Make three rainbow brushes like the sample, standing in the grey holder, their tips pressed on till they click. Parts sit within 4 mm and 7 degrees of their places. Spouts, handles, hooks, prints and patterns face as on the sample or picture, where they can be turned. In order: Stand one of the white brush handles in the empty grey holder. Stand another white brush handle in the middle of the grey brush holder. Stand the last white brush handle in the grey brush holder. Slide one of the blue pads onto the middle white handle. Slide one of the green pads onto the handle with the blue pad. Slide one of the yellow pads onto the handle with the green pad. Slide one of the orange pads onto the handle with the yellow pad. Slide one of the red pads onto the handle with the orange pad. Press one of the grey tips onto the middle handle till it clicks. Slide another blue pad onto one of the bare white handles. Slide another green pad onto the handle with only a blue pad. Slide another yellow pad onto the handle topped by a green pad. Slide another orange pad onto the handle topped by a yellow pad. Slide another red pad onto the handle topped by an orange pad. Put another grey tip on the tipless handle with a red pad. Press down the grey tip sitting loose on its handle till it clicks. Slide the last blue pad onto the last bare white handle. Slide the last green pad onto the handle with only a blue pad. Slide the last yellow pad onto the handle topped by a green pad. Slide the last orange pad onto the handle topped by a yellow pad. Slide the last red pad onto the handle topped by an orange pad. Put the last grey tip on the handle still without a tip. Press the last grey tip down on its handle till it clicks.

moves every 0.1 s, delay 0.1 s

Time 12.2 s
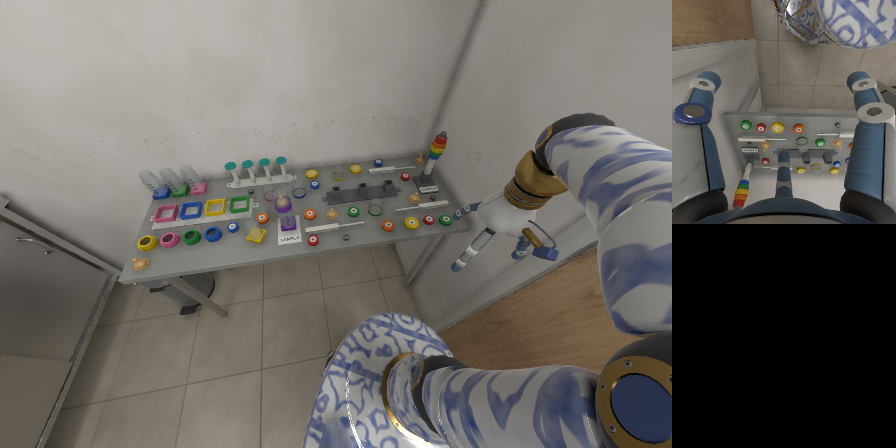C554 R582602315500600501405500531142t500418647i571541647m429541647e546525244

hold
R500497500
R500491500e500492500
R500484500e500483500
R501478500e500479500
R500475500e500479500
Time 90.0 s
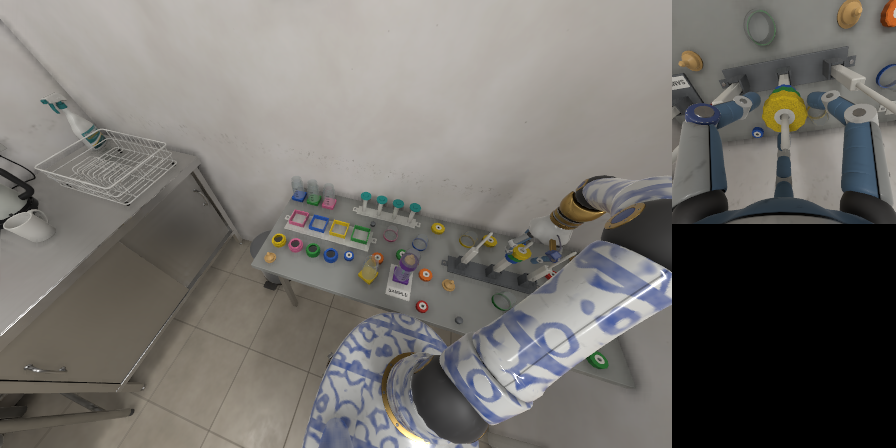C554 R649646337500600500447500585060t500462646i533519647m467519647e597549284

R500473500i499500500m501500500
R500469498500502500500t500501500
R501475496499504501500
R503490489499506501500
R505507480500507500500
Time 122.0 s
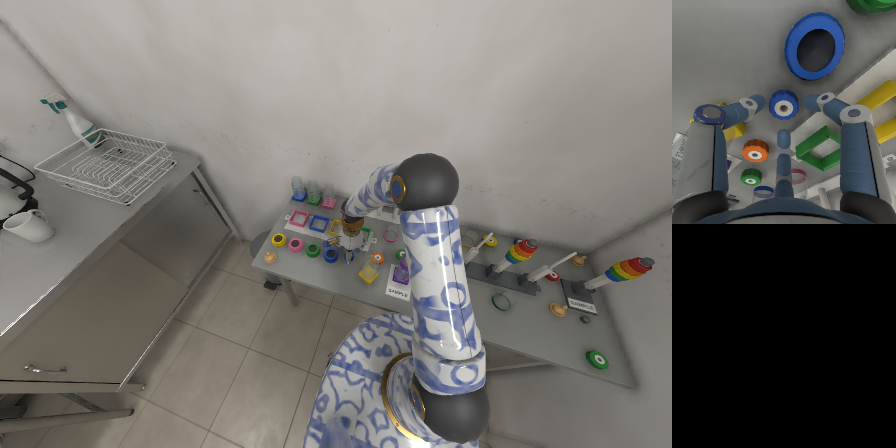C554 R518685357500600500514500599047t500469647i528516646m472516646e537557314

Rt500505500i496498500m504498500
Rt500505500i496498500m504498500
Rt500505500i496498500m504498500
Rt500501500i499499500m500499500
Rt500504498i495497498m504497498
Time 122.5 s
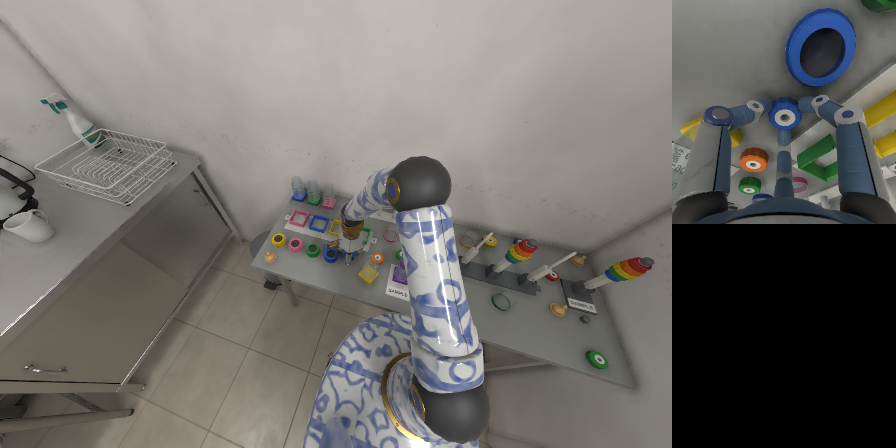C554 R518688357500600500514500599036t500476647i523514647m477514647e536559315

Rt500507497i491494496m509494496
Rt500509496i489493495m511494495
R500497500
R501485500m510494496e507491495
R502471500500499500500
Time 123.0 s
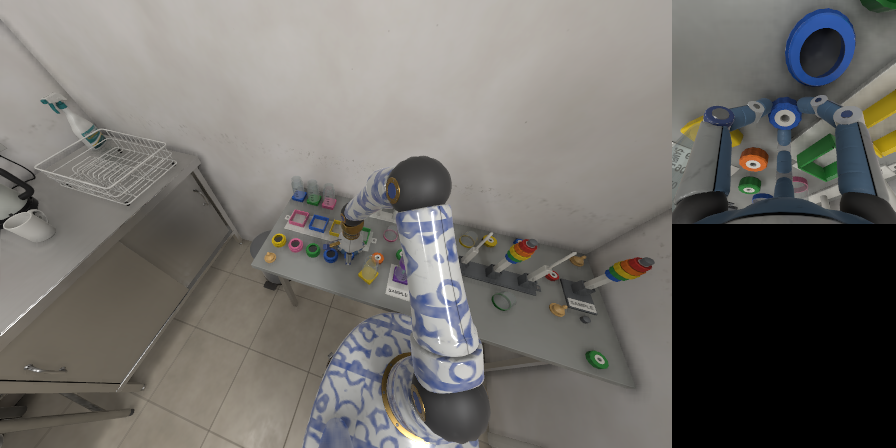C554 R518688357500600500513500599034t500477646i522513646m478513646e537559315

R506459500500497500500
R511451500500495500500
R519451501500493500500
R528455501500493500500
R537462501499493500500
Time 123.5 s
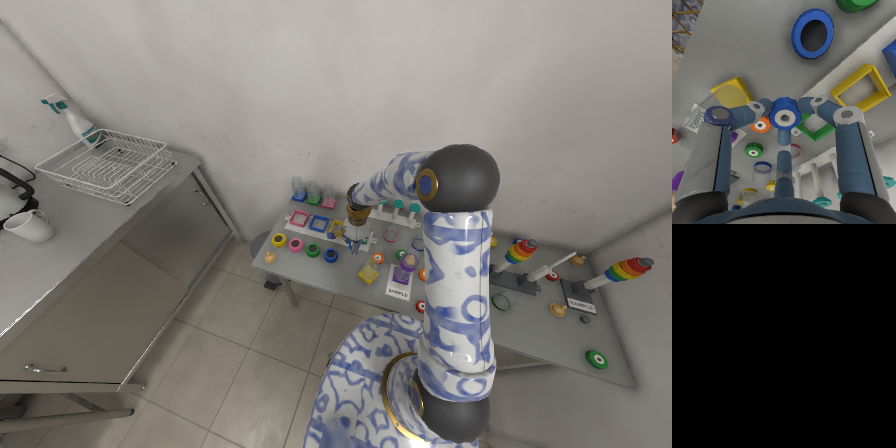C554 R523666357500600501506499600034t500477646i522513646m478513646e544546304

R543468501499492500500
R548474502499491500500
R550479501499491500500
R551481500500492500500i489495495
R552482498500491500500
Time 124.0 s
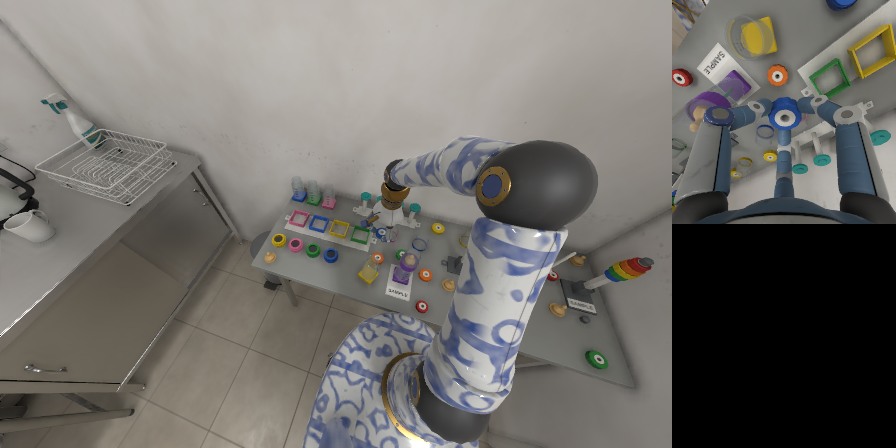C554 R544651357500600500492500600034t500477646i522513646m478513646e557538293

R552482497500490500500
R552483495500490499500
R552484493500490499500
R552484492500489500500
R552484491500488500500
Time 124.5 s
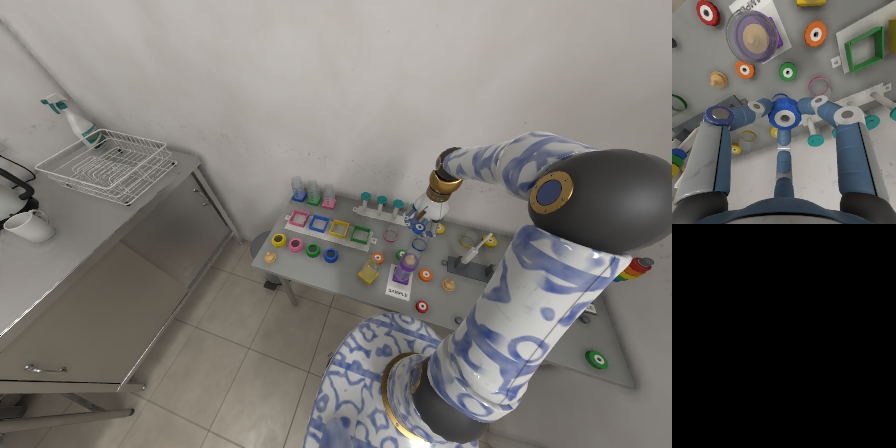C554 R575640355500600501473499596033t500477646i522513646m478513646e567535286

R552485490500488499500
R552485489500489499500
R551485490499489499500
R551485490499488500500
R550487490500489500500
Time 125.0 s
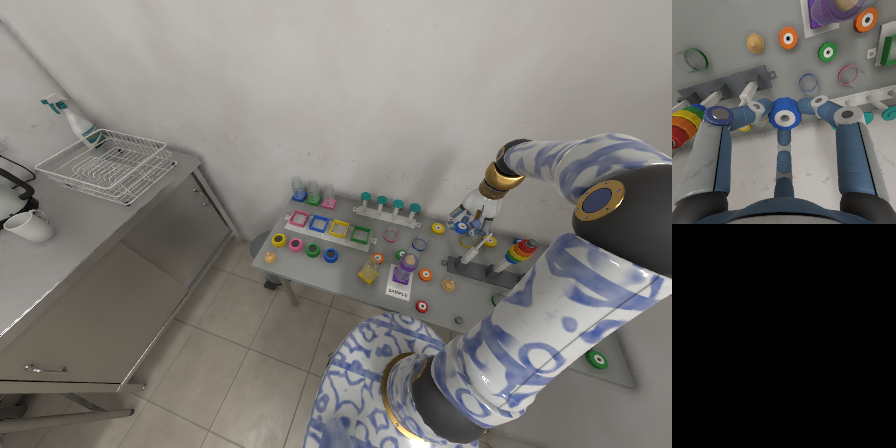C554 R603632349500600500452499588033t500477646i522513646m478513646e575536281

R542491491500491499500
R531496493500493499500
R517498497
R505500499
hold
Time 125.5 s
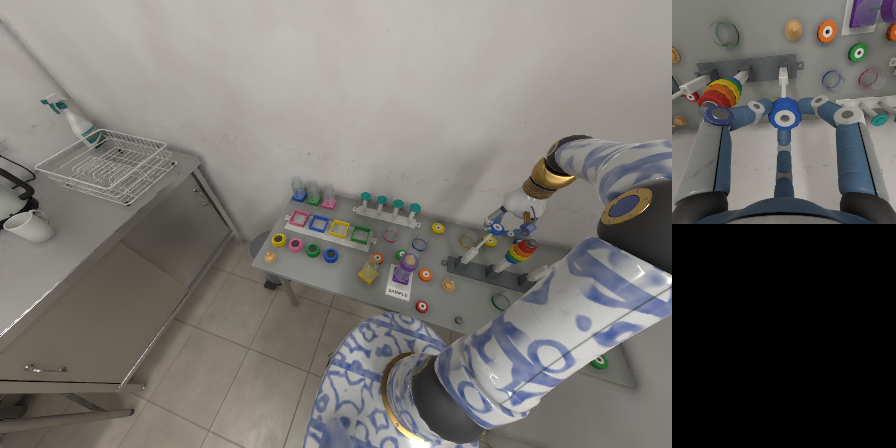C554 R623627345500600500440499580033t500477646i522513646m478513646e583538280

hold
hold
hold
R500504500
R500509501
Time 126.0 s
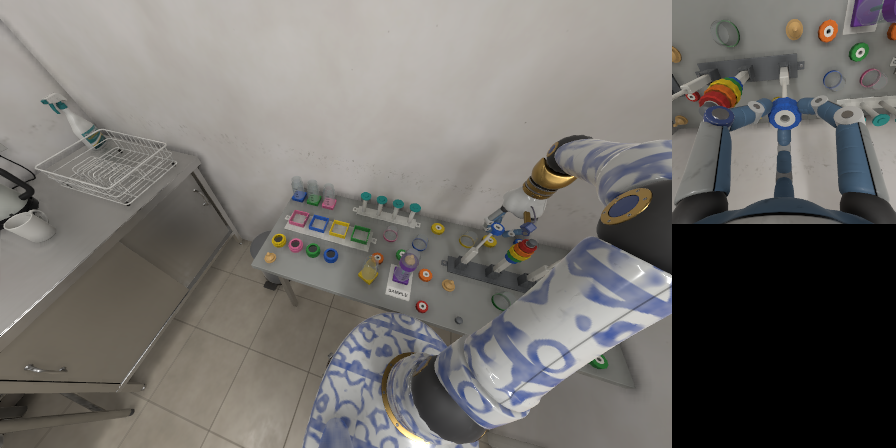C554 R623628345500600500440500580033t500477646i522513646m478513646e583538280

R500514501
R500518500
R500527499
R500536500
R500539500
